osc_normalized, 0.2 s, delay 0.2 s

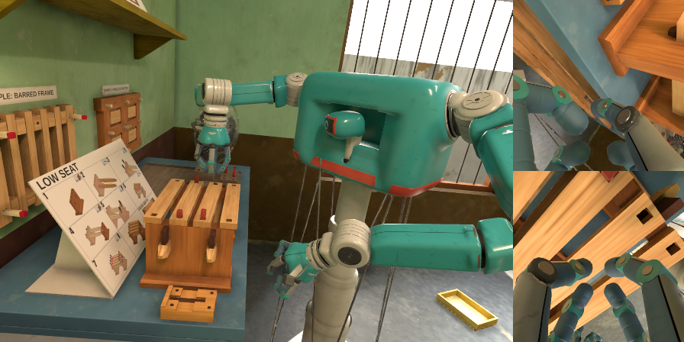R 422 -217 240, 0 0 -100, -79 62 0, 20, tips 0 -16 123, 16 0 123, 0 17 123, -16 0 123. L 432 69 79, 20 -71 -68, 81 -27 52, 6, tips 0 0 123, 19 0 91, 0 -19 91, -19 0 91. Base. Camera 866 456 505, -64 -70 -31, -76 65 10

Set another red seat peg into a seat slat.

[-0.183, -0.233, -0.064, 0.000, 0.000, 0.000, 0.69, 0.000, 0.000, 0.000, 0.000, 0.000, 0.000, 0.000, 0.000, 0.000, 0.000, 0.000, 0.000, 0.000, 0.000, 0.000, 0.000, 0.000, 0.000, 0.91, 0.000, 0.000, 0.000, 0.000, 0.000, 0.000, 0.000, 0.000, 0.000, 0.000, 0.000, 0.000, 0.000, 0.000, 0.000]
